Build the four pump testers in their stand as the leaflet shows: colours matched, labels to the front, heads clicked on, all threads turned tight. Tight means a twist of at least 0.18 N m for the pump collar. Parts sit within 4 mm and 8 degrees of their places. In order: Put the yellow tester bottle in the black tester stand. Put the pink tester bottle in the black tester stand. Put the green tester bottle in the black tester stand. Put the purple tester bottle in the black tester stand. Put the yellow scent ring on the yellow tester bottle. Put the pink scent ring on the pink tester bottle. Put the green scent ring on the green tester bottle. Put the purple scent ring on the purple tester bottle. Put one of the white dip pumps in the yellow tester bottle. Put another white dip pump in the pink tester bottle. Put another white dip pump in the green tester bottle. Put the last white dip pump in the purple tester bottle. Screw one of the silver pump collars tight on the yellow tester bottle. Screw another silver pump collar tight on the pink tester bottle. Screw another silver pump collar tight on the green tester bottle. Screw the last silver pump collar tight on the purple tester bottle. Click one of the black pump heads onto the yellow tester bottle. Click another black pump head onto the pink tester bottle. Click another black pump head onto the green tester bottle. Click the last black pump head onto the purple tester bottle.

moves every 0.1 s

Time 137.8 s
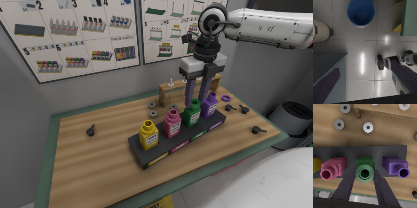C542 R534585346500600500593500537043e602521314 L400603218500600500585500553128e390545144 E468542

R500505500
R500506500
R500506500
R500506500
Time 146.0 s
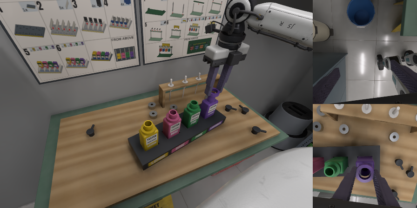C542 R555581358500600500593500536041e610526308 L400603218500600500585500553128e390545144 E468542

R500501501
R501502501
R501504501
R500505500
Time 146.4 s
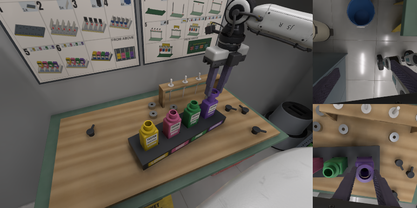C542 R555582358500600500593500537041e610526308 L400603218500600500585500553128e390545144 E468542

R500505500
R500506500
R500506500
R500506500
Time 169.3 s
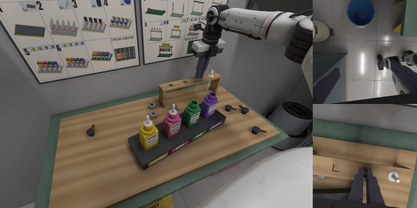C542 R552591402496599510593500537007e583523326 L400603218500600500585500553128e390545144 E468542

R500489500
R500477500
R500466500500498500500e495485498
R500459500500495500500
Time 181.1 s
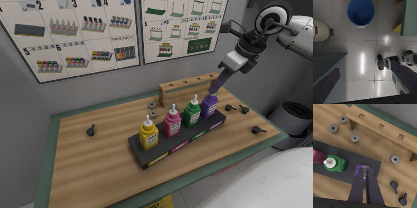C542 R554580359479595523575500566007e620539295 L400603218500600500585500553128e390545144 E468542

R500500500500500500523
hold
hold
hold
hold
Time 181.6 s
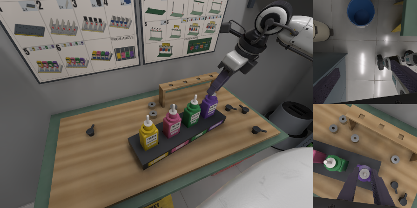C542 R554580359480595523575500566030e620539295 L400603218500600500585500553128e390545144 E468542

hold
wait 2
R500489500
R500479500500499500500
R499479499500495499500
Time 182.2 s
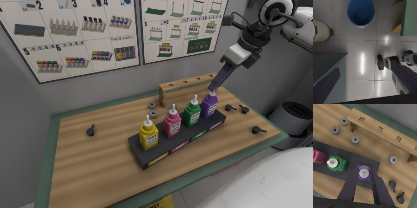C542 R554574359479595523574500567030e620538296 L400603218500600500585500553128e390545144 E468542

R499483499499491499529
R499487499499487499500
R499489499499483499500
R498489499498481498500
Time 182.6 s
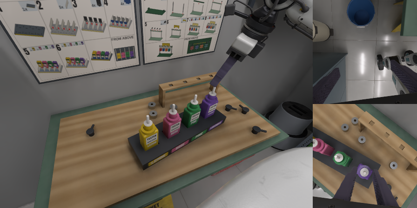C542 R553569358476596517558500582049e618535298 L400603218500600500585500553128e390545144 E468542

R497489500498481498500
R497490500499482498500
R497491500500482498500
R496492501500482498500
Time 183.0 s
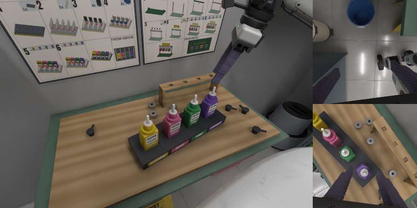C542 R552564359476597509532500595059e615531302 L400603218500600500585500553128e390545144 E468542

R495493501499482498500
R494495502499482498500
R493497502500481498500e490487509
R493499503500481497500e490486508
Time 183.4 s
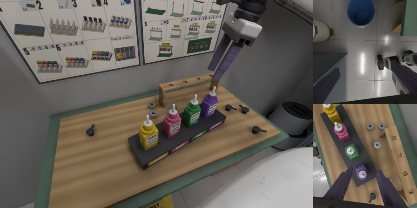C542 R549562359478597501504500600059e611526306 L400602218500600500585500553128e390545144 E468542

R493500503500482498500
R492503503500482498500
R492504503501482498500
R492505504501482498500
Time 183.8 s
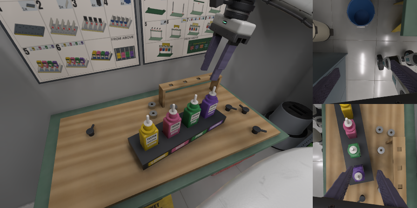C542 R546563361481598496479500598059e606521310 L400602218500600500585500553128e390545144 E468542

R491506504501482498500
R491507504501482498500
R491507504501482498500
R492507504501481498500
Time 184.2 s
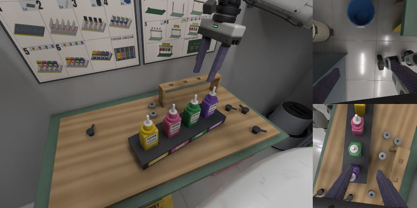C542 R542567363487599492449500586059e601519314 L400602218500600500585500553128e390545144 E468542

R492507504501481498500
R493508505501482499500
R493509505502482499500
R493509504502482499500e491496505
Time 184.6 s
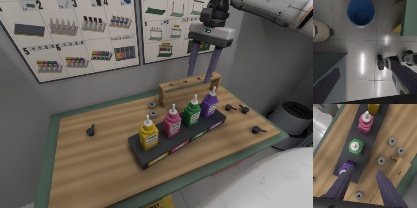C542 R539570365491599491427500568059e596518318 L400602218500600500585500553128e390545144 E468542

R493508504502482498500
R493508504502482499500
R493509504502482499500
R493509505502482499500
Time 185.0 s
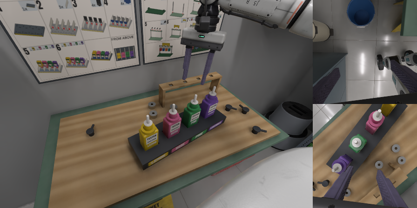C542 R536574366496600492411500545059e592517320 L400602218500600500585500553128e390545144 E468542

R493509504502481499500
R493509504502481499500
R493509505502482500500
R492509505502482500500
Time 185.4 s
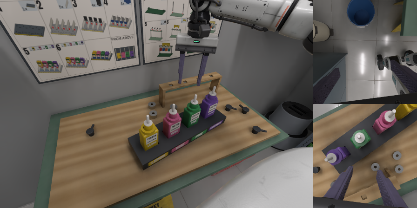C542 R532578368499600494402500518059e589518322 L400602218500600500585500553128e390545144 E468542

R493510504502482500500
R493510504502482500500
R493509504502482500500e495499502
R493509504503482500500e495497502
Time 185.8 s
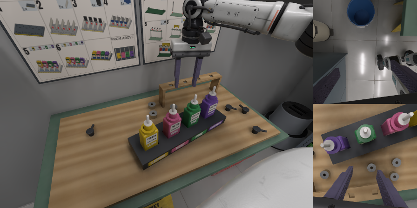C542 R529582370501600497401500489059e586518324 L400602218500600500585500553128e390545144 E468542

R493509504503482500500e497502502
R493509504502483501500e498505502
R493511505501485501500e495503503
R488522506501490500500
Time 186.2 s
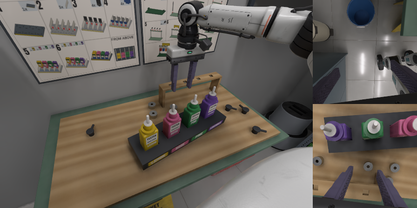C542 R526587372500600500406500466059e584520325 L400602218500600500585500553128e390545144 E468542

R484533508501496500500
R488540507
R494540504
R498533501
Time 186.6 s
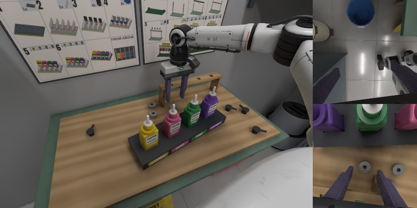C542 R521604374501600500407501464059e579525328 L400602218500600500585500553128e390545144 E468542

R500523500
R500512500
hold
hold
hold
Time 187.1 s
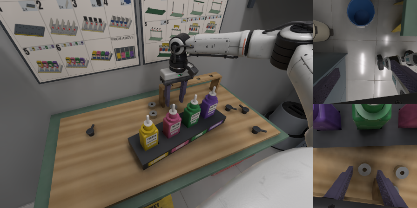C542 R521609375500600500407500464059e578527328 L400602218500600500585500553128e390545144 E468542

R500508501500499500500
R500516501
R501519501
R500516500
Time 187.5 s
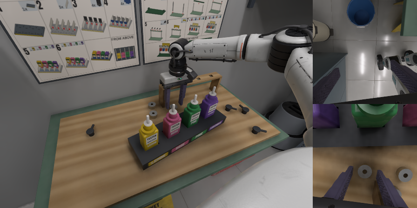C542 R521614375501600500407500463059e578530329 L400602218500600500585500553128e390545144 E468542

R500513500
R500509500
R500505500
hold
